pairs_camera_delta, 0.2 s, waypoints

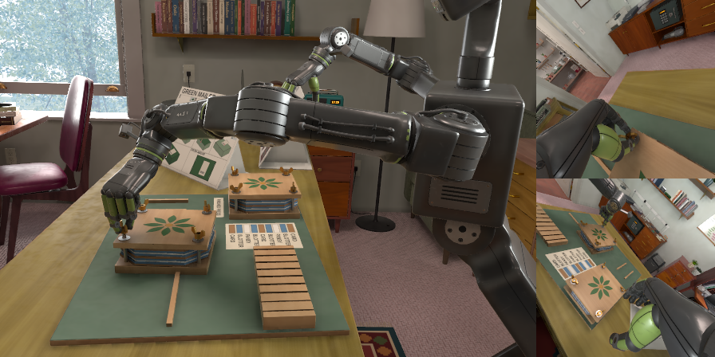R 93 -194 1388, -2 95 31, -92 11 -38, 65, tips 15 7 124, 21 87 125, 4 87 125, -13 87 121, -27 90 109. L -291 94 983, -3 96 28, 58 -21 79, 3, tips 15 -34 124, 16 -58 126, 7 -45 63, -11 -42 56, -22 -42 51. Base. Camera 508, 2 -95 -31

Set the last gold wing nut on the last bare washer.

R: position x=+0 y=+0 z=-1 grip=+1 thumb thumb_x=+0 thumb_y=+0 thumb_z=+0 index index_x=+0 index_y=+0 index_z=+0 middle middle_x=+0 middle_y=+0 middle_z=+0 ring ring_x=+0 ring_y=+0 ring_z=+0 little little_x=+0 little_y=+0 little_z=+0 | L: position x=+0 y=+4 z=+0 grip=-3 thumb thumb_x=+1 thumb_y=-13 thumb_z=-3 index index_x=+2 index_y=+13 index_z=-4 middle middle_x=+0 middle_y=+0 middle_z=+0 ring ring_x=+0 ring_y=+0 ring_z=+0 little little_x=+0 little_y=+0 little_z=+0
